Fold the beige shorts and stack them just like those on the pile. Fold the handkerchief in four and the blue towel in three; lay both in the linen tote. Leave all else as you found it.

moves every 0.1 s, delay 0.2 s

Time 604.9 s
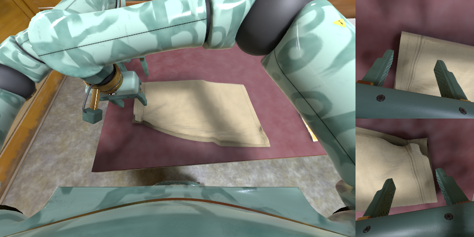C561 R464584309506598521400507495065e532524305 L462584344506600500600494504066e403551302 E500562

hold
R500506500 L500506499
R500514500 L500514499
R500520501 L500520498
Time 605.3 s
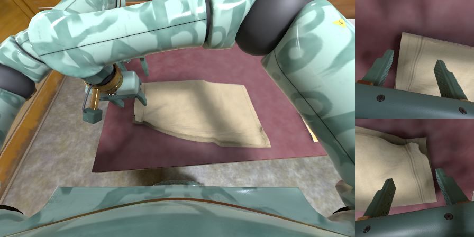C561 R464584309506598521400507495065e532525305 L462584344505600500600495504066e403552302 E500562

R500522501 L501523498
R500523501 L500524498
R500524501 L500525498
R500521501 L500521498500499500500
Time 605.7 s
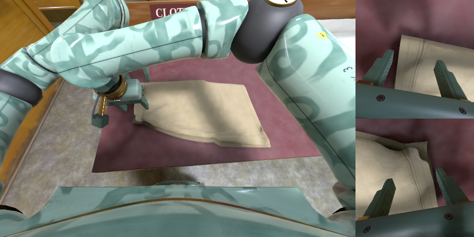C561 R464593310506598521400507495065e532531306 L462594343505600500600495504066e404559300 E500562

R500517500 L500517498
R500509500 L500509499
hold
hold
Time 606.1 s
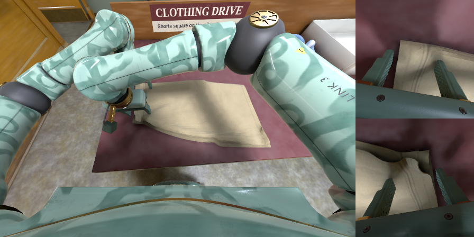C561 R464602310506598521400507495065e532536306 L462602343506600500600495505066e404564298 E500562

hold
L500501499
R501501500 L500502499
R501502500 L501502499
R500502500 L501502500
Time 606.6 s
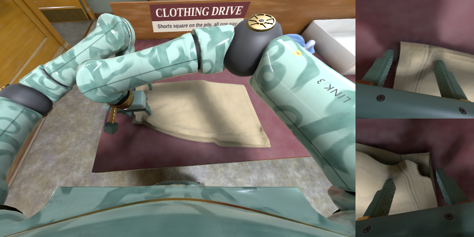C561 R464602310505598521400507495065e532536306 L462603343506600500600494505066e404565298 E500562

R500502500 L500502500
R500502500 L500502500
R500502500 L500502499
R500502500 L501503499
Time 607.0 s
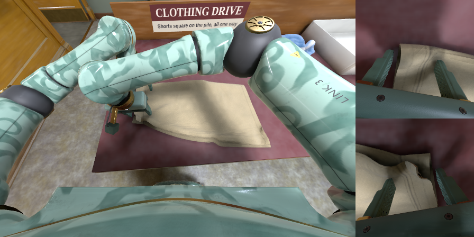C561 R464603310506598521400507495065e532536306 L462604343506600500600494505066e404565298 E500562

R500502500 L500503499
R501502500
R502502500501500500492 L501502500500500500492
R503501501 L503502500500500499500
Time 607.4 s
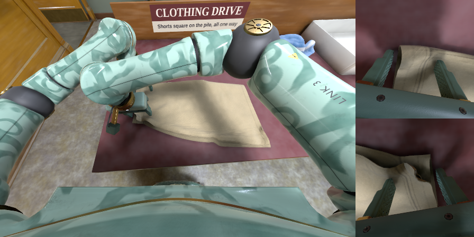C561 R464604311506598521400507495065e532537306 L462604343506600500600494505065e404566298 E500562

R504500500500500499491 L505502499500500499487
R505501500 L505502500
R505501500500500499492 L505502500500500500490
R505501501500500499500 L505502500500500499500
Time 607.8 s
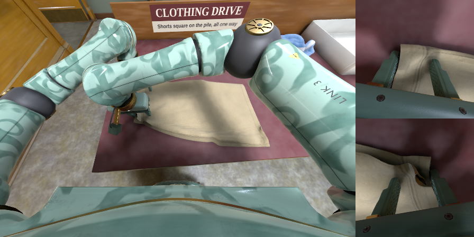C561 R465605311506598521400508495048e533537306 L464604343508600501600492505049e405566298 E500562

R505502501500500499492 L504503500500500499493
R505502500500500499500 L505502500
R506502500500500498490 L505502500500500500490
R506502500 L505503500500500499500
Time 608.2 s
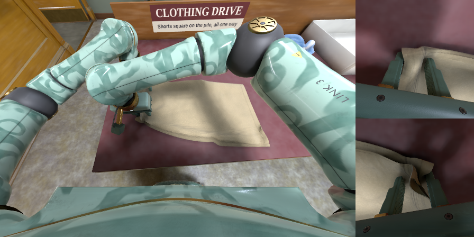C561 R467605311508597522401509495025e534537307 L466604343509600501599491505026e406567298 E500562

R505502500500500499492 L505503500500500499490
R505502500500500499500 L505502500
R505502500499500499491 L505502500500500499491
R504502500499500499500 L504502500
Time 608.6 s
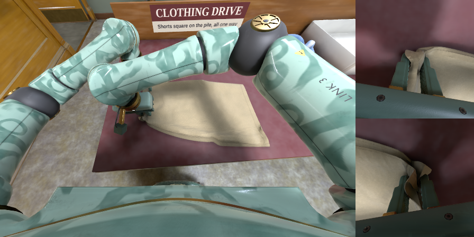C561 R469605311509597522401511495018e534536307 L468604343511599501599489505017e407567299 E500562

R503503499500500498494 L503502500500500499494
R502502499500500498494 L502502500500500499494
L501503500500500499495
L501503500500500499495
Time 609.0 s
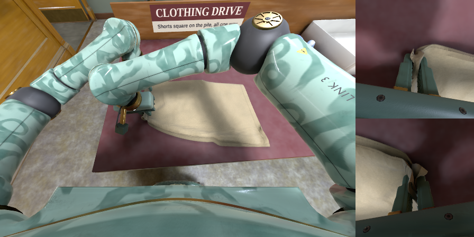C561 R470604311512597522401513495009e534535307 L469604343512599501599488505010e407568299 E500562

L501502500500500500495
hold
hold
hold
R503495499 L503495501500501500500
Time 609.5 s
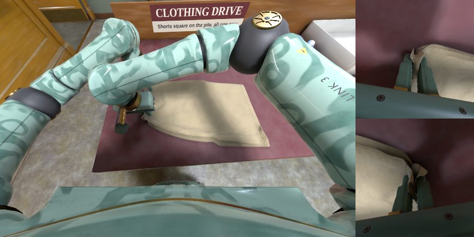C561 R470604311512597522401513495009e534535307 L469604343513599501599487505010e407568298 E500562

R505486499499501501500 L505487502
R507480499 L507481502500500501500
R508478499500500501500 L508478500
R509476499500500501500 L509476500500500501500
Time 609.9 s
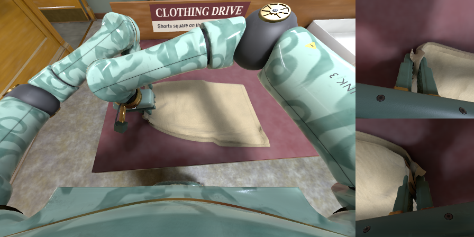C561 R472599311511597521401512496007e537531307 L470599343512599501599488505009e408564300 E500562

R511475499499500501500 L511475500500500502500
R513474500499500502500 L513474501
R515474500 L515474501500500502500
R518474500500500501500e522485501 L518473501
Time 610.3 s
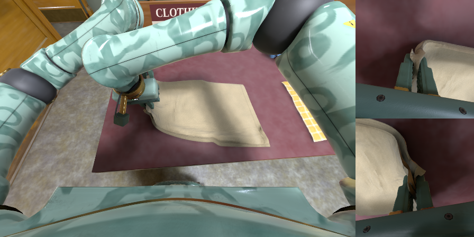C561 R476589311509597521401510495007e543524308 L475589343510600500599490505009e411555304 E500562

R519474500500500501500 L519474501500500502500
R522474500500500502500 L522474501
R523475500 L523475501500500502500
R524476500500500501500 L524476501
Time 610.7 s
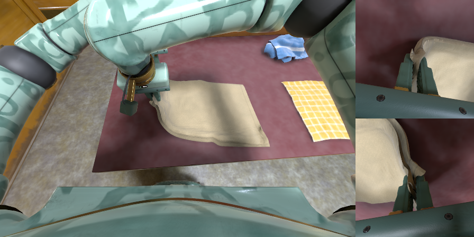C561 R484579312506598521400507495007e553517308 L483579344507600500600493505009e419545309 E500562

R524477500499500502500 L524477501500500502500
R526479500 L525479501
R527481501500500501500e529492495 L526480501501500502500
R526483500500500501500e529496495 L526482501
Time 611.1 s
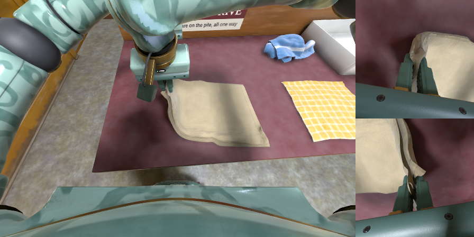C561 R495569312503598521400504495007e565511306 L493569344505600499600495505009e430536311 E500562

R526484500 L526484502501501501500
R526486500499500501500 L526486501500501501500
R525489500499500502500 L525489501500500502500
R523491500 L523491502
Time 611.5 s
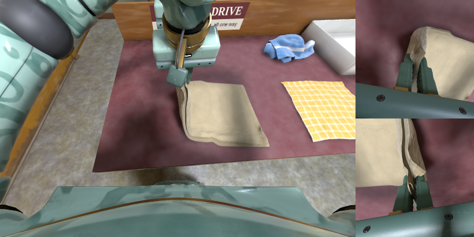C561 R506563313501598521400502495007e578509304 L504563345502600500600498504009e442529311 E500562

R521492500 L521492501501500501500
R519494500500501500500 L519493501
R516496500500501501500 L516495501
R510498500 L510497500
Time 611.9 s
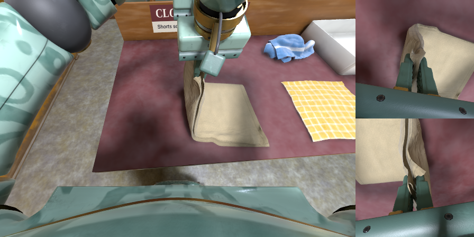C561 R515559314500598521400501495007e588509300 L514559345500600500600500504009e454525309 E500562

R503499499
L499499500500500500500
hold
hold
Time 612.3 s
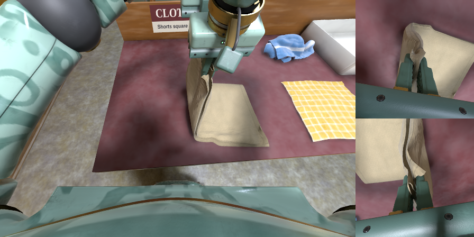C561 R518559314499598521400500496007e591509299 L516559345500600500600500504009e457525309 E500562

hold
hold
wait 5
R503499500 L504499499501500500500
R506498501500499500500 L507498498501499501500
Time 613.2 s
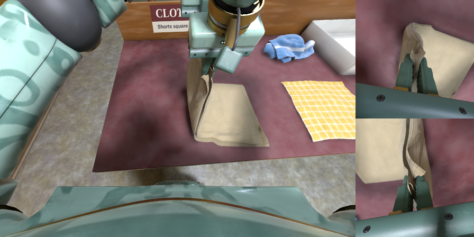C561 R518559314499598521400500496007e591509299 L516559345500600500600500504009e457525309 E500562

R505499501 L506498498
hold
hold
R500499500
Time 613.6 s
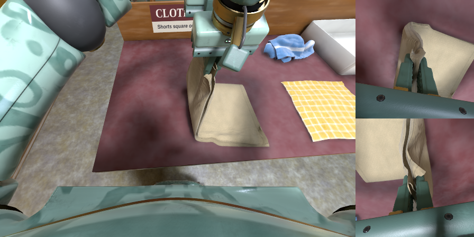C561 R519559314499598521400500495007e592510298 L518559345499600500600501505009e459524308 E500562

hold
hold
hold
R499499499
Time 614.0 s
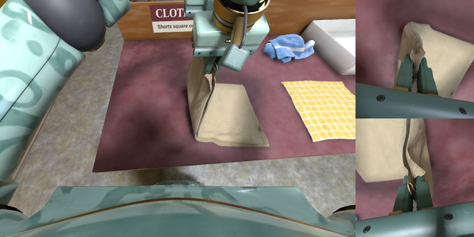C561 R520559314499598521400500495007e592510298 L518559345499600500600501505009e459524308 E500562

R498499499 L499499499 B500499500
R497499499 L497499499 B500497500
R496499499 L496499499 B500496500
R496499499e495502504 L496500499 B500496500
R494500499 L495500499 B501495500
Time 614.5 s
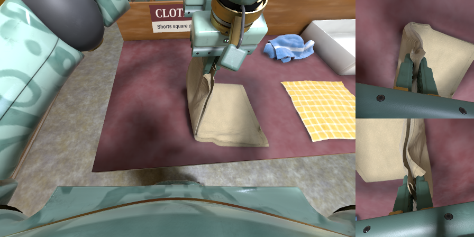C561 R518559314499598521400500495007e591509298 L517558345499600500600501505009e458524308 E500562

R493500499 L493499499 B501493501
R493499499 L492499499 B500492501
R492499498 L492499498 B500492500
R491499498 L491499498 B501491500
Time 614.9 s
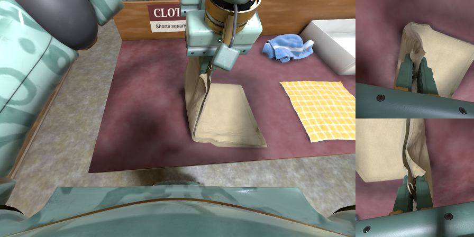C561 R515558314499598520400500495007e588509300 L514558345499600500600501505009e454524309 E500562

R490499500 L489500500 B501490500
R489499500 L489500500 B500489501
R488499498 L489499498 B500488500
R487499497 L488498497 B501487500
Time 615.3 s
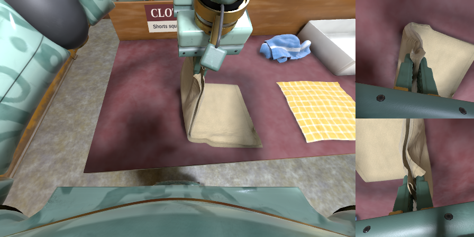C562 R512558314499598520400500495007e584508301 L510558344499600500600501505009e450524310 E500562

R487500499 L487500499 B501487500
R486500500 L486500500 B501486501
R485499498 L485499498 B501485501
R485499498 L485498498e485504501 B501485501
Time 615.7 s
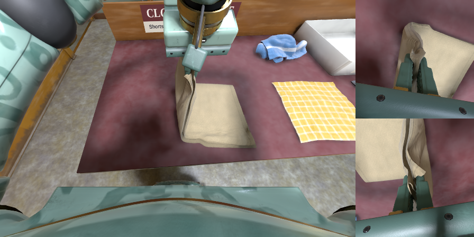C562 R506558314499598520400500495007e579507302 L505558344499600500600500505009e444525310 E500562

R486499498 L485499498 B500484500
R484499499 L484500499 B500484500
R484499498e483500503 L484499498 B501484501
R483499498e483502503 L484499498500501500500 B501483501
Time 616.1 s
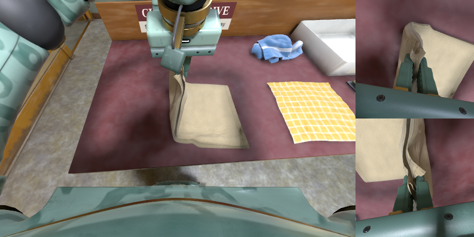C561 R500558313499598520400500495007e572506303 L498558344500600501600500505009e437526311 E500562

R483499499500500500500 L483500499 B501482501
R484500499 L483500499 B501482501
R483499498 L483498498 B501483500
R482499497 L482499497 B501483500
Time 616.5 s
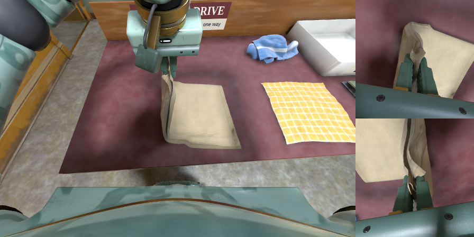C561 R491558313499598520400500495007e564505304 L490558343500600501600500505009e429526310 E500562

R483499498 L483500498 B501483501
R483499499 L484500499 B501482501
R482499499 L483500499 B501482501
R483499498 L483499498 B501482501
